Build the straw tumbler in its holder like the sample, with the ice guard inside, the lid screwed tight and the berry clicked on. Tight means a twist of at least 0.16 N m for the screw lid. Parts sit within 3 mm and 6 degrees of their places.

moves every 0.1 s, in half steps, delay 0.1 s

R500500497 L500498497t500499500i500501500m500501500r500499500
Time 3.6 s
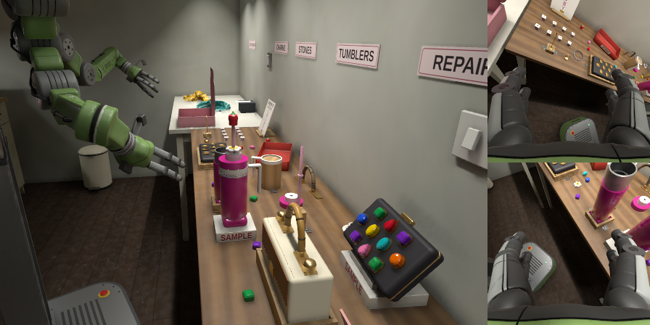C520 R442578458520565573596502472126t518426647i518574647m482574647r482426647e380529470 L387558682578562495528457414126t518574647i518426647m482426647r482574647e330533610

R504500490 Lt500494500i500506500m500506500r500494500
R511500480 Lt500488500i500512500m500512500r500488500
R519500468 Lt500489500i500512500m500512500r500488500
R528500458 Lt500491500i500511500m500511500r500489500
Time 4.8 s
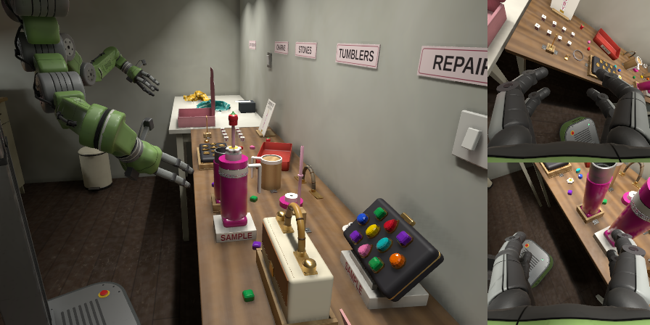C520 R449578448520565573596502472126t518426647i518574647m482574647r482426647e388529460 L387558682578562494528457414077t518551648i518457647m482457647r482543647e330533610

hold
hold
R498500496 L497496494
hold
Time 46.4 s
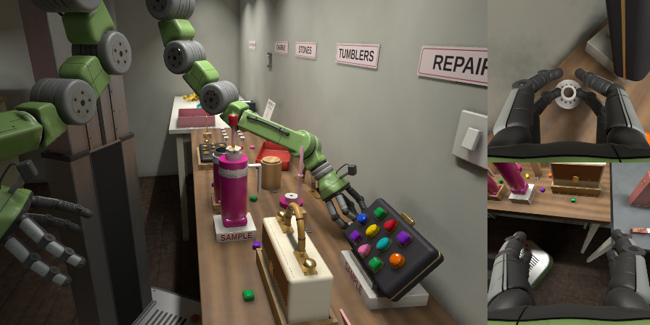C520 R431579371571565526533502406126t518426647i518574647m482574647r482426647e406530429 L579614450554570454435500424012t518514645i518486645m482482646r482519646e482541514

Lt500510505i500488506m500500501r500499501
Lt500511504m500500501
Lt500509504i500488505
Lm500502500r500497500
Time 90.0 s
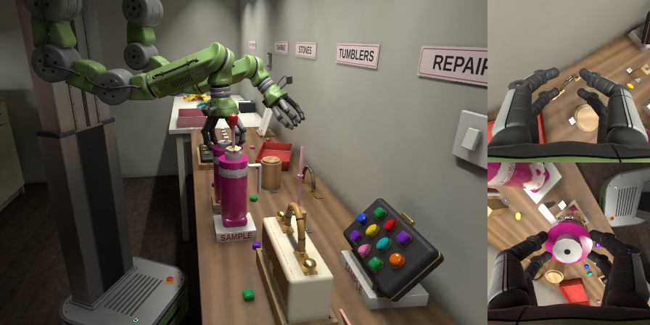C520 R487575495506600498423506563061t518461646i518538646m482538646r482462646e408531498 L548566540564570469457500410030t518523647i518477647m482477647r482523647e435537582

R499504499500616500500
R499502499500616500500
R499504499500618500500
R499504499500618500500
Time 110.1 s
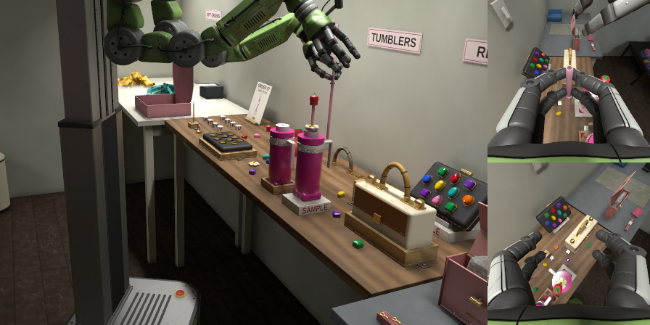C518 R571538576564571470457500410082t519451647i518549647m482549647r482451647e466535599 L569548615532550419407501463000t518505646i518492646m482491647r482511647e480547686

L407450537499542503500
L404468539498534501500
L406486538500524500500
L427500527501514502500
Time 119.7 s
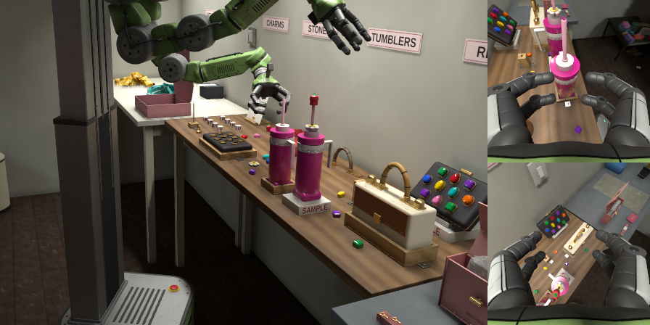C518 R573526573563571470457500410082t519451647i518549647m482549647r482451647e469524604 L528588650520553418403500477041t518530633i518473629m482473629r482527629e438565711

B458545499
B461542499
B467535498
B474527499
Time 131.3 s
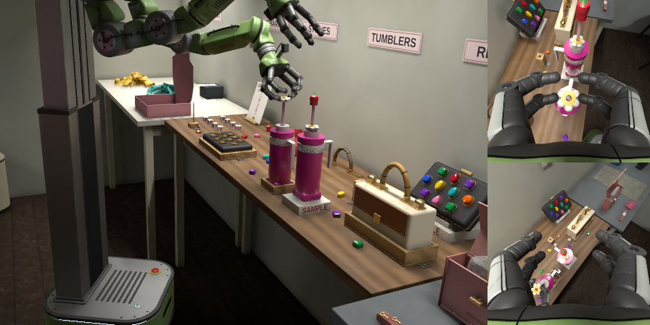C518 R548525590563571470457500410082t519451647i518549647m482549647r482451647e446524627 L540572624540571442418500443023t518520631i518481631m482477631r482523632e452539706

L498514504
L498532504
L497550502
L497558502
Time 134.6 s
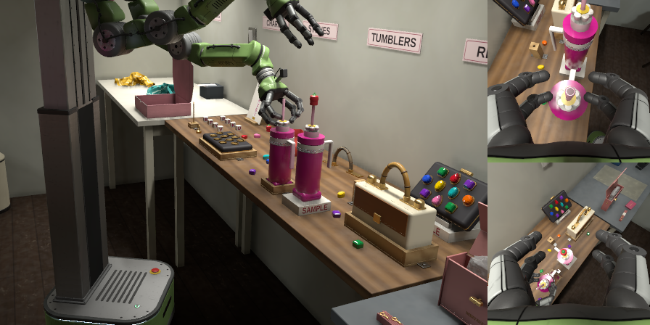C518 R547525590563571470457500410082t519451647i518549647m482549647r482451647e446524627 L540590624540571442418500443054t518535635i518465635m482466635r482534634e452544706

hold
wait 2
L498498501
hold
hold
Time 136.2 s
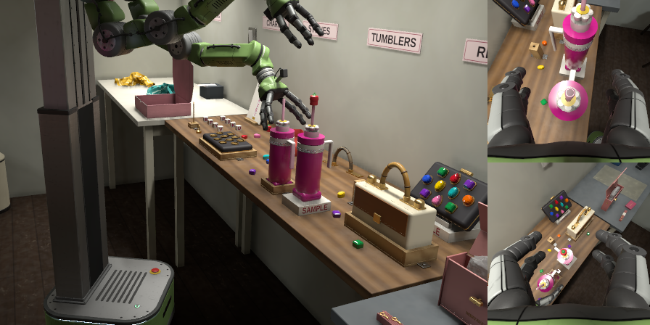C518 R548525590563571470457500410082t519451647i518549647m482549647r482451647e446524627 L540590624540571442418500443126t518574647i518426647m482426646r482574647e452544706

L490480514t500489500i500506500m500506500r500494500
L481466526t500487500i500512500m500512500r500489500
L470464542t500489500i500511500m500512500r500489500
L463474558t500493500i500511500m500511500r500489500
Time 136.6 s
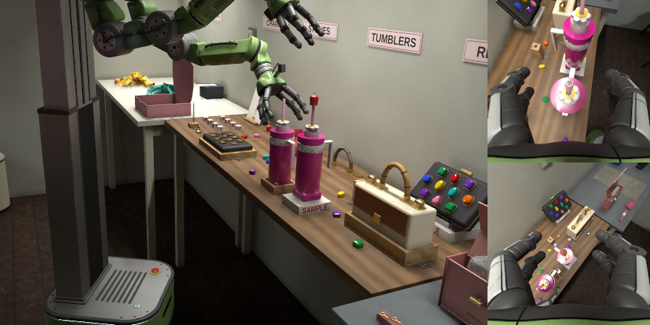C518 R548525590563571470457500410082t519451647i518549647m482549647r482451647e446524627 L538586627540571442418500443112t518563647i518435647m482435647r482566647e450545708

L472486579500498500500t500495500i500511500m500512500r500489500
L483498598500496500500t500495500i500511500m500512500r500489500
L492510609500492500500t500495500i500511500m500512500r500489500
L497516613500486500500t500494500i500511500m500512500r500489500
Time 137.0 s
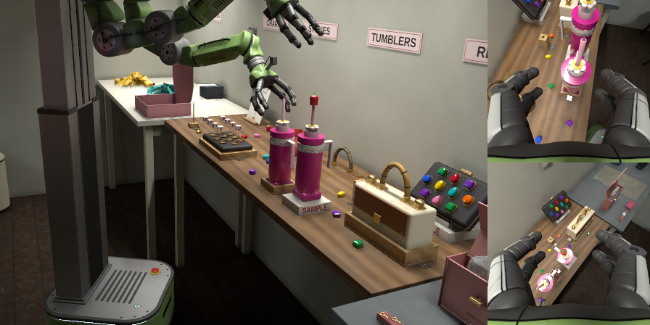C518 R547525590563571470457500410082t519451647i518549647m482549647r482451647e446524627 L533584647542570443419500441090t518555647i518449647m482450647r482551647e440552721

L499516612500478500500t500493500i500511500m500512500r500489500
L499516612500472500500t500492500i500511500m500512500r500489500
L497516613500468500500t500491500i500511500m500512500r500489500
L497516613500464500500t500491500i500512500m500512500r500488500
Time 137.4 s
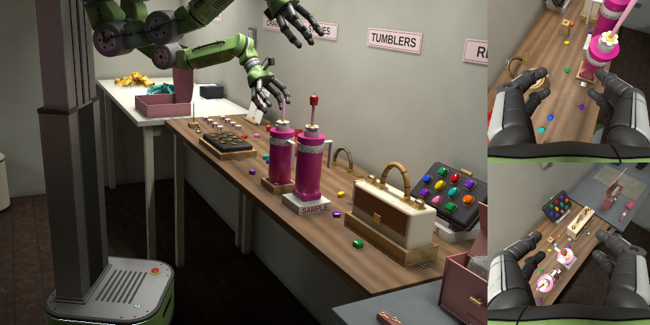C518 R548525590563571470457500410082t519451647i518549647m482549647r482451647e446524627 L533587668550570450430500429071t518547647i518460647m482463647r482540647e433556728

L497516613500460500500t500491500i500512500m500505500r500488500
L499516612500460500500t500490500i500506500m500505500r500494500
L498516610500460500500t500488500i500505500m500504500r500495500
L499516609502460499500t500497499i500506499m500506499r500494499
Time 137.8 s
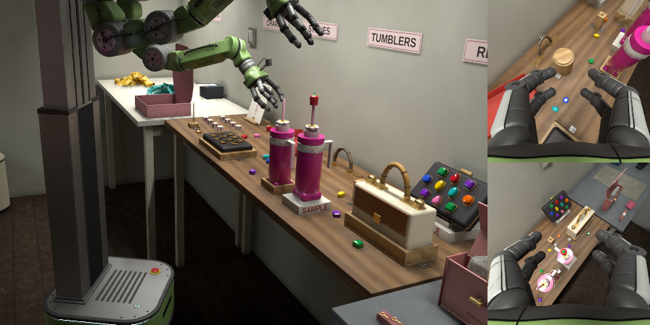C518 R547525590563571470457500410082t519451647i518549647m482549647r482451647e446524627 L534591692562570465452499412047t518535647i518472647m482471647r482529647e423559735

L498518610502460499500t500486496i500522493m500522493r500478493
L499520612501462497500t500496500i500500499m500501500r500500499
L498524610501462497500t500488498i500510497m500511497r500490497
L499528609502460499500t500502502i500489503m500489503r500511503
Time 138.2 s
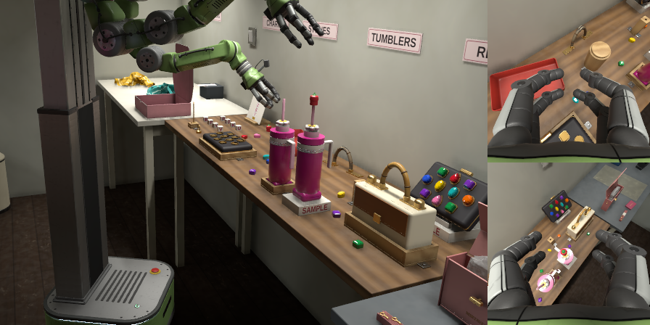C518 R548525590563571470457500410082t519451647i518549647m482549647r482451647e446524627 L534595715570570483477499403026t518525646i518482644m482482645r482518644e416561739

L500532606502460499500
L499536604502460499500t500505501
L499540604502460499500
L501542603502460499500
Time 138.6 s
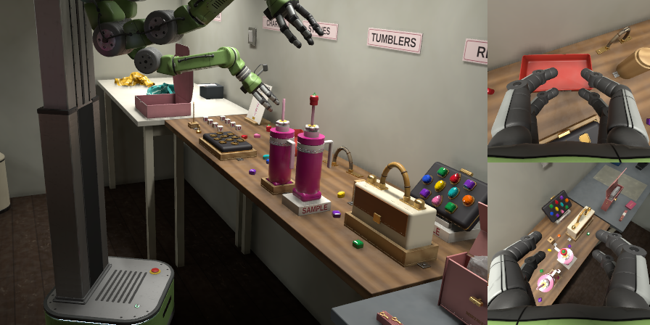C518 R548525590563571470457500410082t519451647i518549647m482549647r482451647e446524627 L535603741572569506509500400036t518526647i518474647m482474646r482526646e413563741

L500542602502460499500
L500542602502460499500
L500542602502460499500
L501542603502462499500
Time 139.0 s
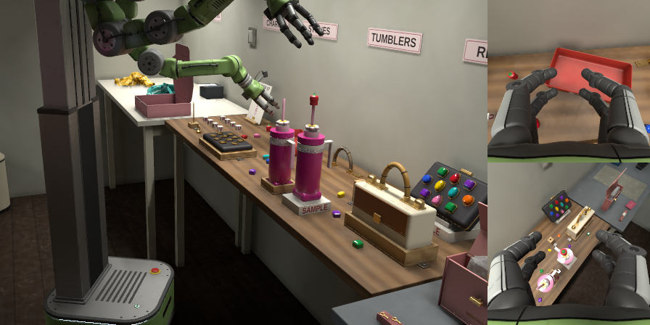C518 R547525590563571470457500410082t519451647i518549647m482549647r482451647e446524627 L536611760568569524534500406036t518526646i518474647m482474646r482526647e415564742

L501540603502464499500
L499542604502466499500
L499542604502472499500
L501540603500478500500
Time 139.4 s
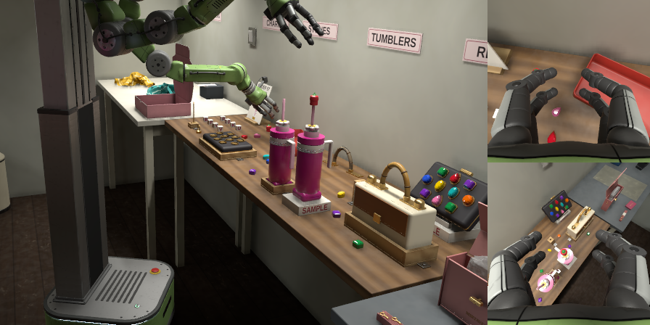C518 R548525590563571470457500410082t519451647i518549647m482549647r482451647e446524627 L536621785560568542558500418036t518526646i518474647m482474646r482526647e423566745

L500540602500486500500
L498538595502490499500
L498530577
L499518555
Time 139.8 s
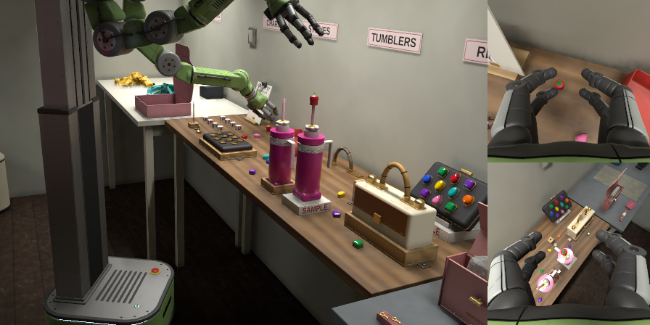C518 R548525590563571470457500410082t519451647i518549647m482549647r482451647e446524627 L536628803556568547564500423036t518526646i518474647m482474646r482526647e429566750

L499508529500500500500
hold
L497500499
hold
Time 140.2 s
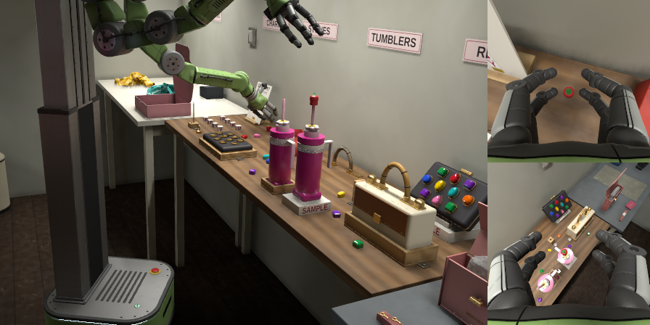C518 R548525590563571469457500410082t519451647i518549647m482549647r482451647e446524627 L537630808556568547564500423036t518526646i518474647m482474646r482526647e432565753

hold
hold
L499498498
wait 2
L497500499
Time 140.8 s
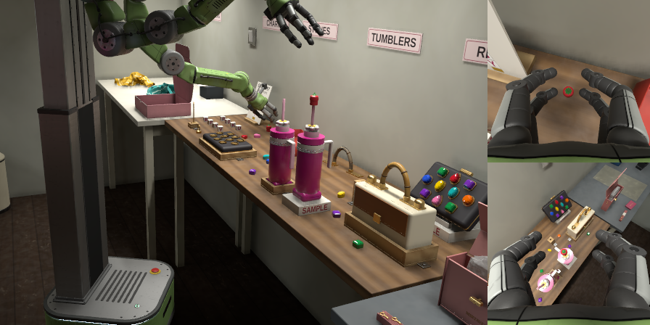C518 R548525590563571469457500410082t519451647i518549647m482549647r482451647e446524627 L537630808556568547564500423036t518526646i518474647m482474646r482526647e432565752

hold
hold
L505516504
L509534506
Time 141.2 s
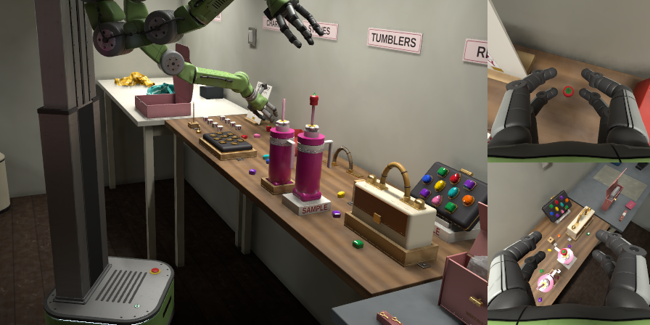C518 R547525590563571470457500410082t519451647i518549647m482549647r482451647e446524627 L537632808556568547564500423036t518526646i518474647m482474646r482526647e433565753

L507540507
L502536503
L498520501
hold
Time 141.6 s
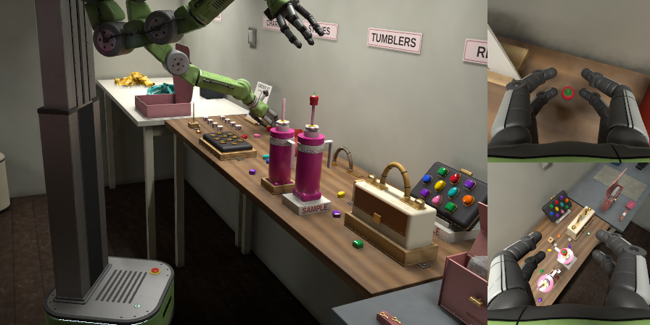C518 R548525590563571469457500410082t519451647i518549647m482549647r482451647e446524627 L539639809556568547564500423036t518526646i518474647m482474646r482526647e436566754

hold
hold
L497498499
hold
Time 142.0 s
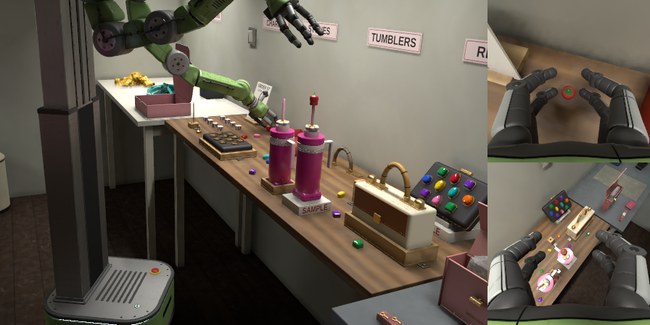C518 R547525590563571469457500410082t519451647i518549647m482549647r482451647e446524627 L538639809556568547564500423036t518526646i518474647m482474646r482526647e436566754

Lt500496500i500505500m500505500r500495500
hold
Lt500496500i500505500m500505500r500495500
Lt500496500i500504500m500505500r500496500
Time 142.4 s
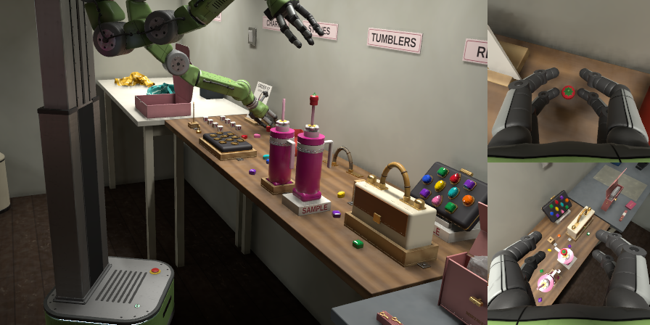C518 R548525590563571469457500410082t519451647i518549647m482549647r482451647e446524627 L538639809556568547564500423028t518523646i518478647m482478646r482522647e436566754

Lt500497500i500505499m500505499r500495499
Lt500486495i500520492m500520492r500480492
Lt500498499i500503499m500503499r500497499
Lt500491497i500513495m500516494r500484494
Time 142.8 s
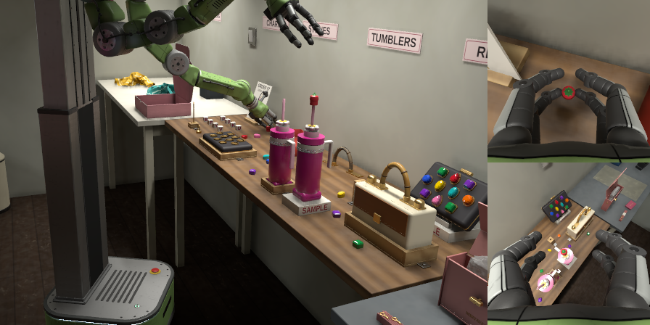C518 R547525590563571469457500410082t519451647i518549647m482549647r482451647e446524627 L538639809556568547564500423008t518514644i518490643m482482646r482518646e436566754

Lt500506503i500490504m500499501r500501501
hold
Lr500501501
Lm500500501
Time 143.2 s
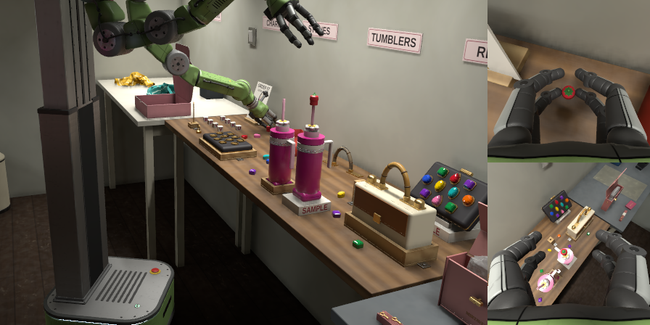C518 R548525590563571469457500410082t519451647i518549647m482549647r482451647e446524627 L538639809556568547564500423018t518518646i518484646m482481647r482519647e436566754

hold
L499488498
L499466498r500499500
L499446484m500501499
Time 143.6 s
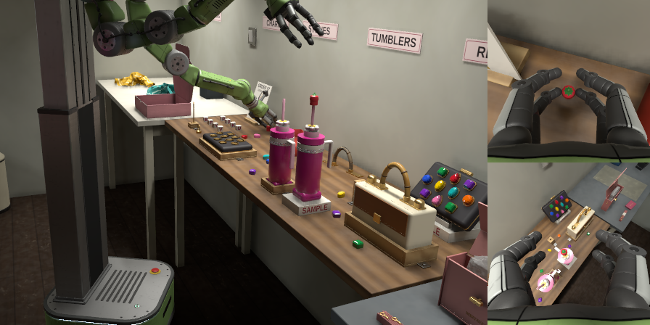C518 R548525590563571469457500410082t519451647i518549647m482549647r482451647e446524627 L539637809556568547564500423021t518519647i518481646m482480648r482520647e436566754

L499438453500502500500
L500440425500504500500
L500446406500508500500
L502452397500514500500
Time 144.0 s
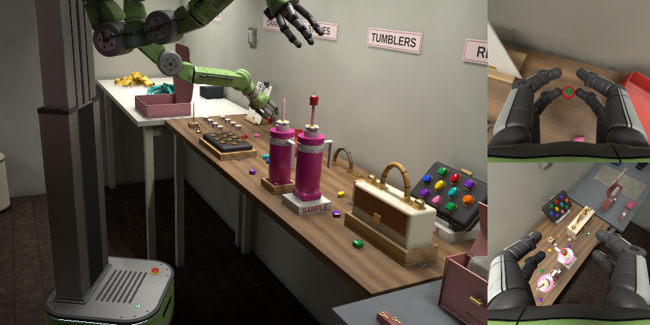C518 R547525590563571469457500410082t519451647i518549647m482549647r482451647e446524627 L538625798557568545562500422021t518519647i518481646m482481647r482520647e431565750

L503454395500520500500
L504456396500524500500r500498499
L502456397500530500500
L502454397499534498500m500501499
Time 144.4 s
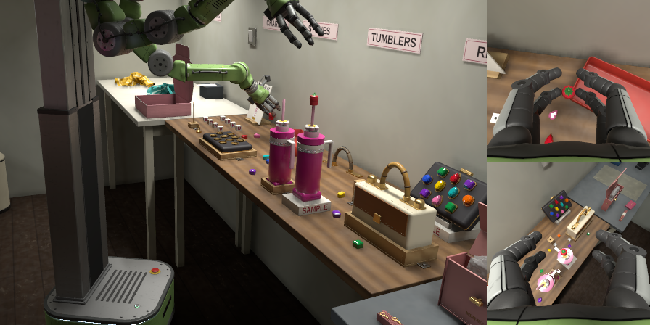C518 R548525590563571469457500410082t519451647i518549647m482549647r482451647e446524627 L539615773564568535547501412021t518519647i518481646m482481647r482519647e422565743

L501454396499536498500m500502499
L501456396500536500500
L504456396500536500500
L504456396498536501500m500502500
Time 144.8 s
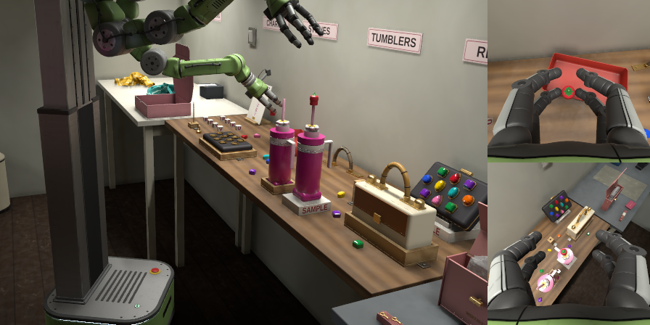C518 R547525590563571469457500410082t519451647i518549647m482549647r482451647e446524627 L539606753571568520527501404021t518519647i518481646m482481646r482519646e418564742

L504454396498538501500
L502454397500538500500
L504454396499538498500r500498500
L504456396497538499500
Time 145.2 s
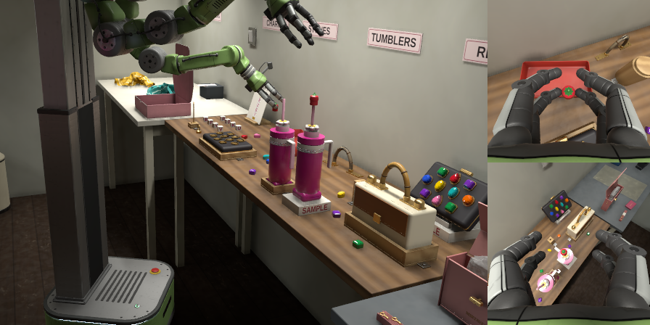C518 R548525590563571469457500410082t519451647i518549647m482549647r482451647e446524627 L540597730573568501501501400021t518519647i518481646m482481647r482519646e417562740

L505454398498536501500m500503500
L504454396498536501500
L504454396500538500500
L505454398500538500500m500502499r500498499
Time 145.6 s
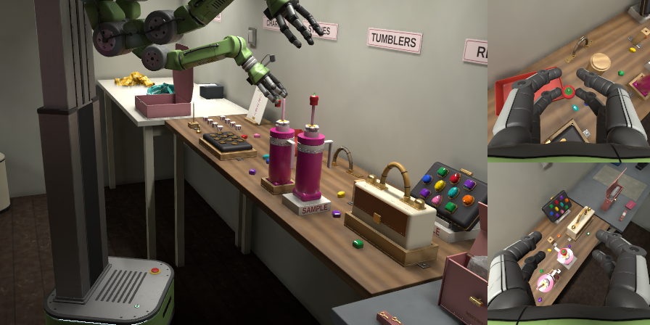C518 R547525590563571469457500410082t519451647i518549647m482549647r482451647e446524627 L540588708571568482475500403021t518519647i518481646m482481647r482519647e421559737

L503452399498536501500
L502454397498536501500
L502454397497536499500m500502499
L503454399497536499500
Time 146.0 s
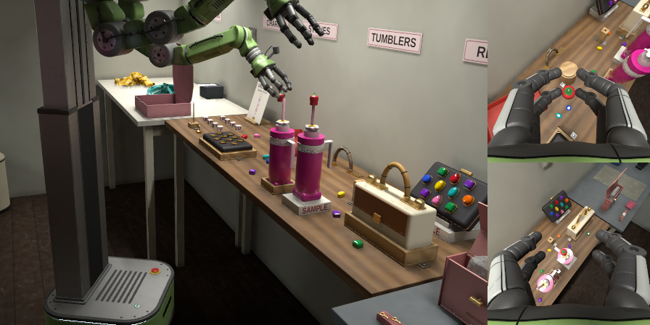C518 R548525590563571469457500410082t519451647i518549647m482549647r482451647e446524627 L541578685563568464450500413021t518519647i518481646m482481647r482519647e429555733

L503454399500536500500
L505454398500536500500r500497499
L505454398500536500500
L503454399498534501500
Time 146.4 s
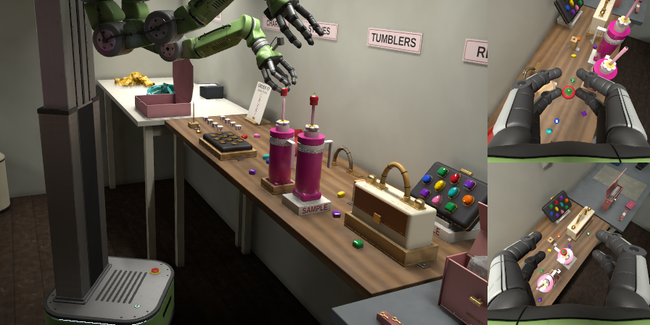C518 R547525590563571469457500410082t519451647i518549647m482549647r482451647e446524627 L541569663552568449430500429021t518519647i518481646m482481647r482519646e439549726

L503452399498530501500
L503454399499526498500
L503454399499520498500
L502464402500514500500
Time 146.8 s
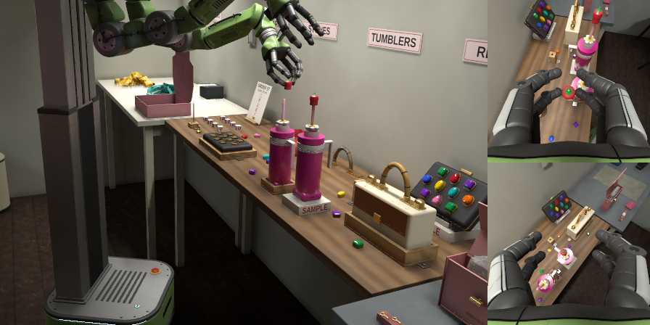C518 R548525590563571469457500410082t519451647i518549647m482549647r482451647e446524627 L542559640540568439416500445021t518519647i518481646m482481647r482519646e450539716

L502482405500510500500m500503499
L499506427
L499524465r500497500
L499528494
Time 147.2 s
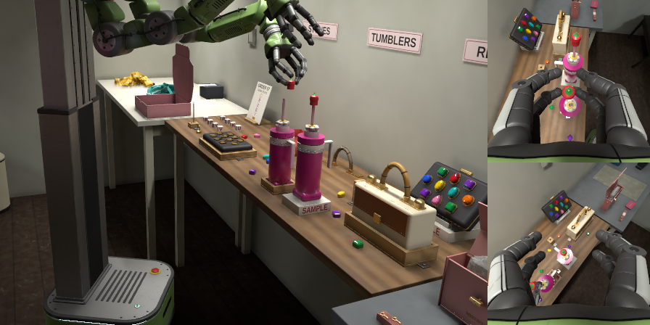C518 R548525590563571470457500410082t519451647i518549647m482549647r482451647e446524627 L542557622536569437413500451021t518519647i518481646m482481647r482519646e456529705

L498520504497500499500
L498510504
L498506504
hold
